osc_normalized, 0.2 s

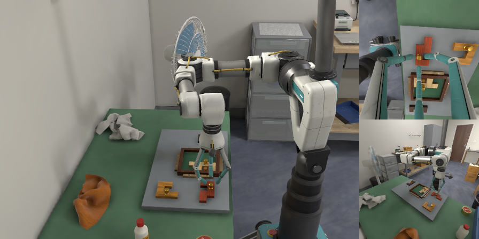R 402 110 875, 0 0 -100, 81 -59 0, 35, tips 0 -24 200, 21 12 200, -21 12 200. Base. Camera 548 1109 1708, -4 -86 -51, -100 6 -3

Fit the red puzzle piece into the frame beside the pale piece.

[0.001, 0.000, -0.074, 0.000, 0.000, 0.000, 0.70, 0.000, 0.037, 0.000, -0.030, -0.019, 0.000, 0.031, -0.012, 0.000, 0.000, 0.000, 0.000]
